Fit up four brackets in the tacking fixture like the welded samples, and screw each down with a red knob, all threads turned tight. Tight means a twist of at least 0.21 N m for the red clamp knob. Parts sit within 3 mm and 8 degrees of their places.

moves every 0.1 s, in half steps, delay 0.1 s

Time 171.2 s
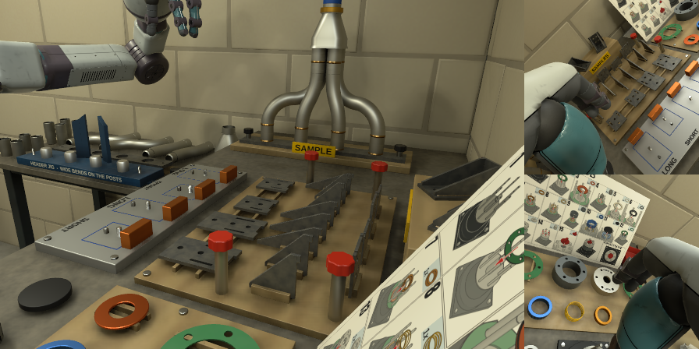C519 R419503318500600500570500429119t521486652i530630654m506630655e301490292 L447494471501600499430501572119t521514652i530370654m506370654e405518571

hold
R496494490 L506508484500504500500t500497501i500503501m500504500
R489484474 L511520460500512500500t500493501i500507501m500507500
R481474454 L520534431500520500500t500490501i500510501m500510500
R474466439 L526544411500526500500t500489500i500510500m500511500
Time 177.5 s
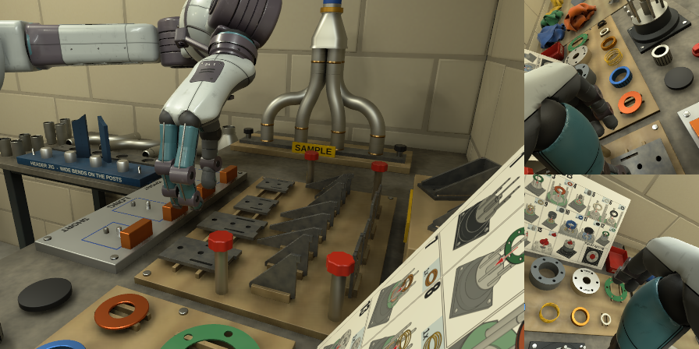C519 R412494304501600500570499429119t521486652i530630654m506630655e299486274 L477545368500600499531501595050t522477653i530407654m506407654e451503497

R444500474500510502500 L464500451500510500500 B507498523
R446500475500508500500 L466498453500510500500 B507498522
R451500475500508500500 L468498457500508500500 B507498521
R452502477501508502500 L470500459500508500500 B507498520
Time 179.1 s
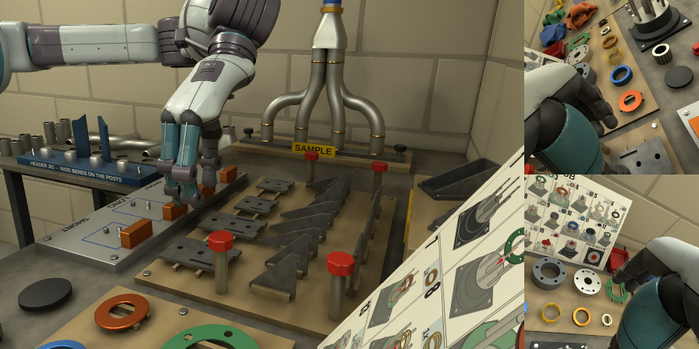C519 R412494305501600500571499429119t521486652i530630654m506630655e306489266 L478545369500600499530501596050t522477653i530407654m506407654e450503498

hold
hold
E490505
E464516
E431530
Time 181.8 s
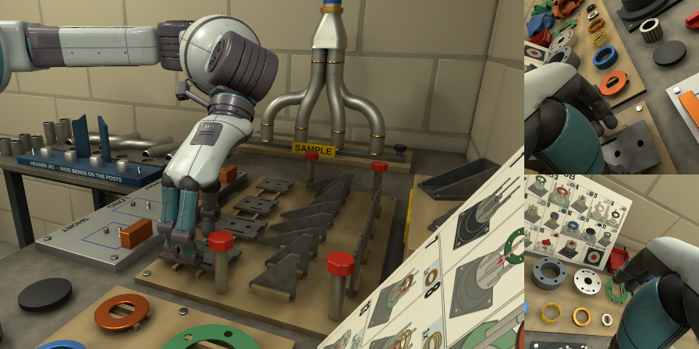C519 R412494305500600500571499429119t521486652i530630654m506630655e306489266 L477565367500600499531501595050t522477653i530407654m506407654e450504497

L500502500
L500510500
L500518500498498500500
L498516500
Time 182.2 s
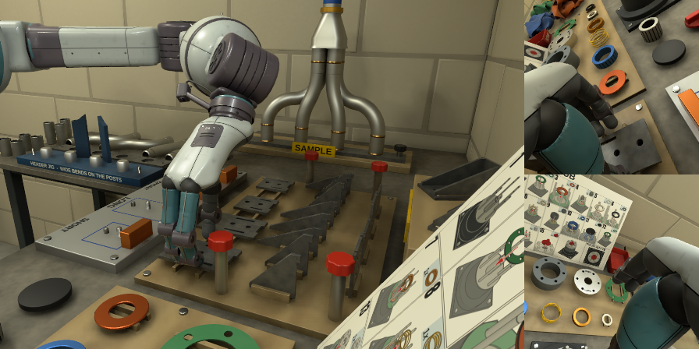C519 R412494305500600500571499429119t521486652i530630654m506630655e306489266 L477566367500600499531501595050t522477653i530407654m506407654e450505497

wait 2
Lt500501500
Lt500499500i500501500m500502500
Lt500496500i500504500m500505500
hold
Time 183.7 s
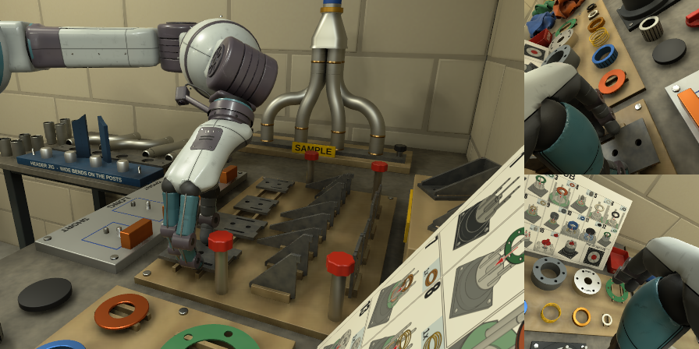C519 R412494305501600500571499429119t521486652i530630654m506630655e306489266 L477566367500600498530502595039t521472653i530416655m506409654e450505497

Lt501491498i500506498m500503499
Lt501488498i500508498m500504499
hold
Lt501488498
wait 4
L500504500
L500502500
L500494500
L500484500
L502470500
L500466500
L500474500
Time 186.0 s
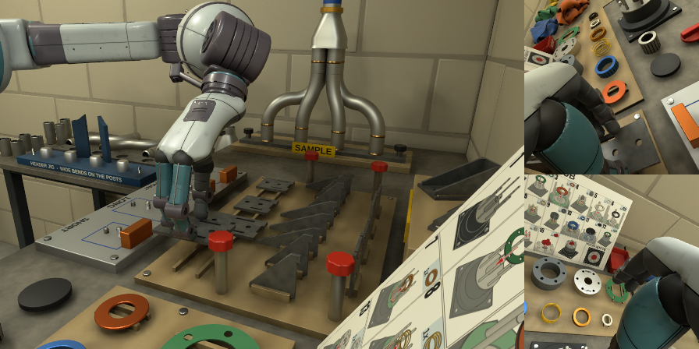C519 R412494305500600500571499429119t521486652i530630654m506630655e306489266 L473558372500600498530502595038t521471653i530416655m506409654e449500504

L443498576502500500500e476496582
L442496574e474498580
L442496572
L442498574
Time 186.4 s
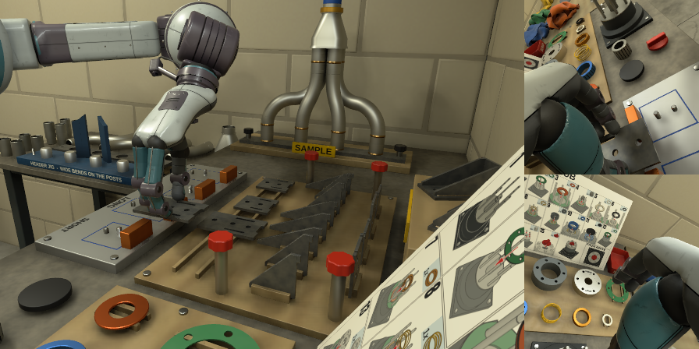C519 R413494305501600500571499429119t521486652i530630654m506630655e306489266 L462557387501600498530501595038t521471653i530416655m506409654e444499521

L444494573
L444500573502500502500
L451506566
L471518540
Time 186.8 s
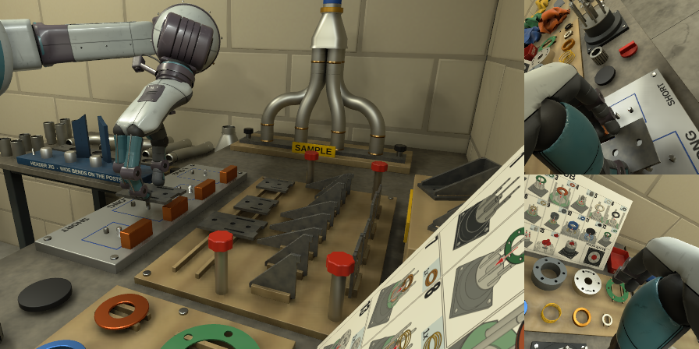C519 R412494305501600500571499429119t521486652i530630654m506630655e306490266 L450557402501600499530501595038t521471653i530416655m506409654e437499537

L492528514e496520509
L504524499e503516495
hold
L502500500500500502500
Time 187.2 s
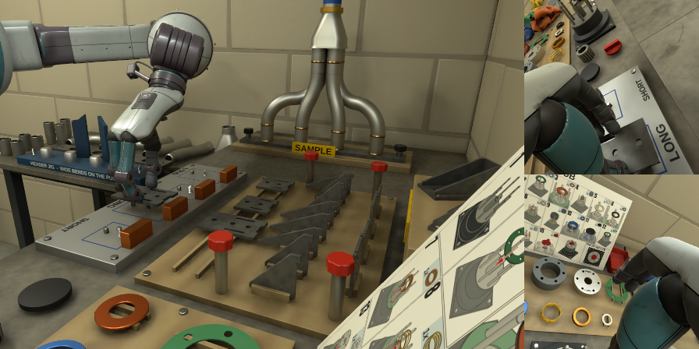C519 R412494305500600500571499429119t521486652i530630654m506630655e306490266 L446561407501600499530500595038t521471653i530416655m506409654e434501542

hold
hold
L504504497
L506510497e502492498
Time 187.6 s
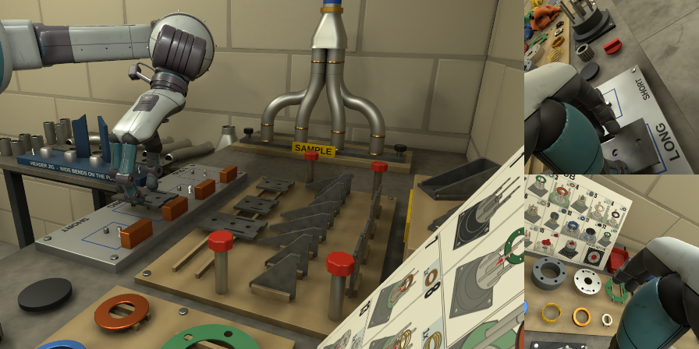C519 R412494305500600500571499429119t521486652i530630654m506630655e306489266 L447562407500600499530501595038t521471653i530416655m506409654e435501541

L506516497e502488498
L502516500e500488500
L500520500e500494500
L500518500
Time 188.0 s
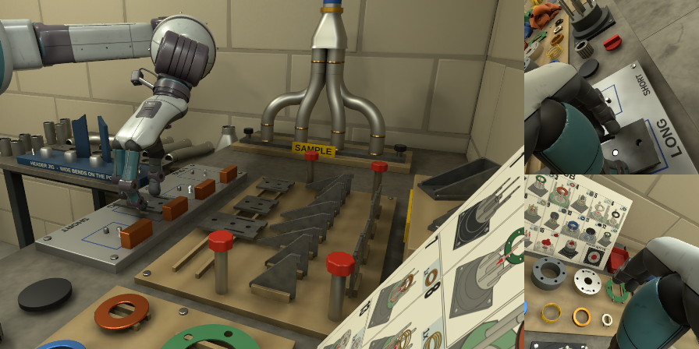C519 R412494305500600500571499429119t521486652i530630654m506630655e306490266 L448565407500600499530501595038t521471653i530416655m506409654e435500540

L500512500
hold
hold
hold
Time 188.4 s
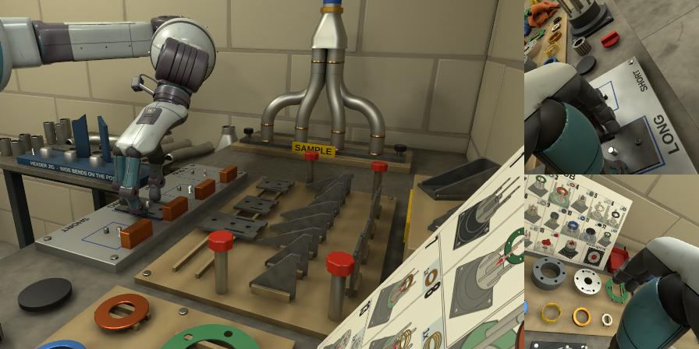C519 R412494305501600500571499429119t521486652i530630654m506630655e305489266 L448567407500600499530501595038t521471653i530416655m506409654e435500540

L500504500t501490498i500507498
Lt501496499i500501499m500501500
Lt500503500i500493500m500498500
Lt500506500i500491500m500497500
Lt500507500i500490500
Lt500507500m500499500
Lt500506500i500499500
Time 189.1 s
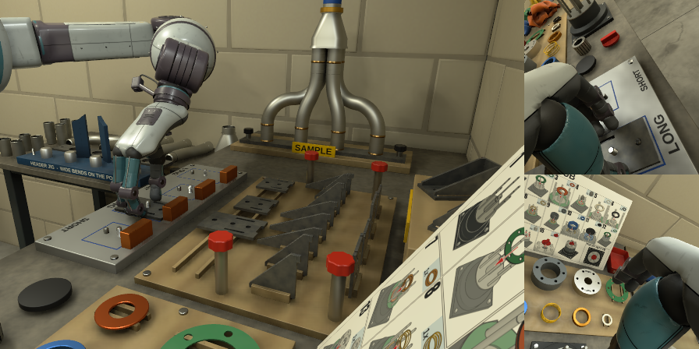C519 R412494305500600500571499429119t521486652i530630654m506630655e305489266 L448567407500600499530501595047t521474653i530408655m506407654e435500540

hold
L500486500
L502462500t501499500
L519450492t501496500i500501500
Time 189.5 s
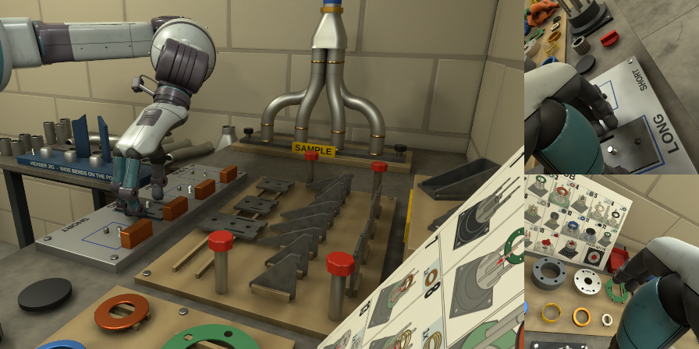C519 R412494305500600500571499429119t521486652i530630654m506630655e306489266 L448567407500600500530500595053t521480653i530406654m506407654e435500540

L549460479t501492500i500503500m500502500
L575478468500500500500t500499500i500501500m500501500e524498455
L590496461i500499500m500499500e529508446
L596506460m500499500
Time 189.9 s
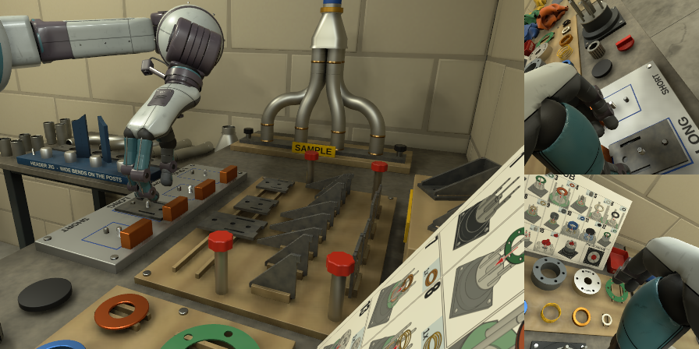C519 R412494305501600499571499429119t521486652i530630654m506630655e306489266 L456558403500600499530501595046t522475653i530408654m506408654e437497535

L596504460
L594506460500500498500
L592508461
L577516467e520516443
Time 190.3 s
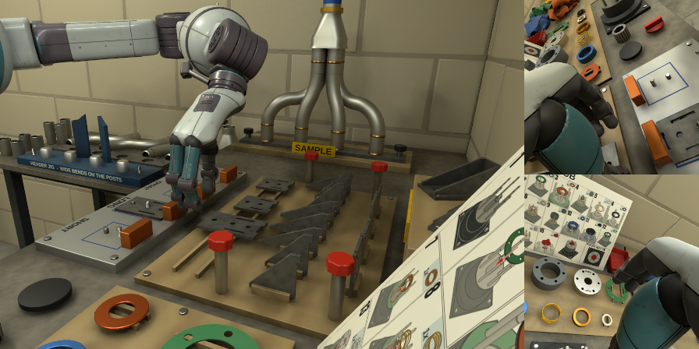C519 R412494305500600499571499429119t521486652i530630654m506630655e306489266 L475559395499600499531501595050t522478653i530407654m506407654e444498522

L547530481e511522470
L519532492
L504518499
hold
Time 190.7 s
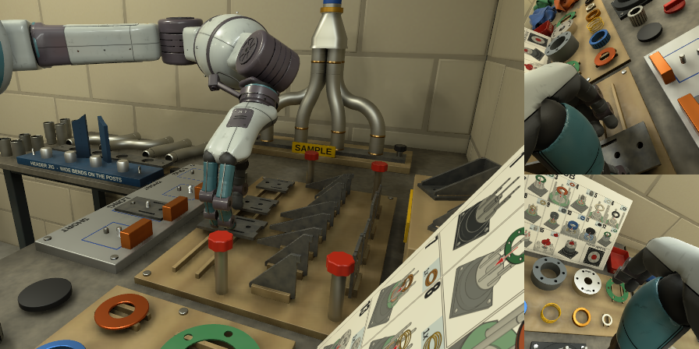C519 R413494305500600500571500429119t521486652i530630654m506630655e306490266 L486565391499600500531501595050t522478653i530407654m506407654e447502514

hold
L500500500500500498500
L502506500
L502516500498500500500
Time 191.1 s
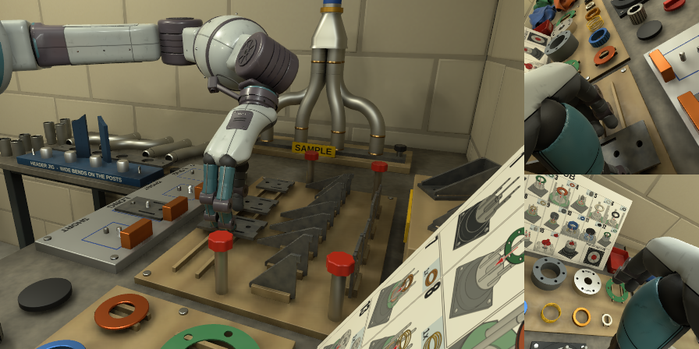C519 R412494305501600500571499429119t521486652i530630654m506630655e306489266 L487565391500600499530501595050t522478653i530407654m506407654e447502514

L500518500
hold
hold
hold
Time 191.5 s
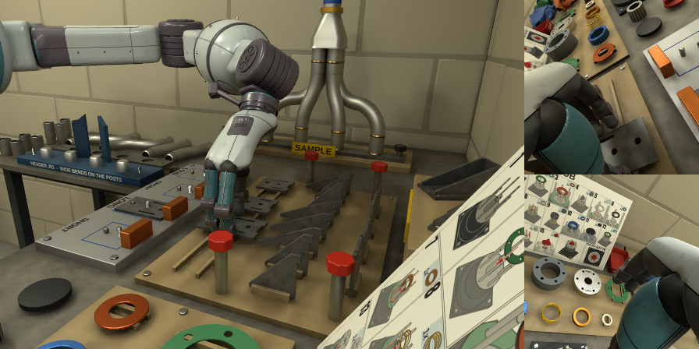C519 R412494305500600500571499429119t521486652i530630654m506630655e306489266 L487567390500600498530501595050t522478653i530407654m506407654e447503514

Lt500498500i500501500m500501500
Lt500495500i500505500m500505500
hold
L500502500i500505500m500499500
Lt500496500i500505500
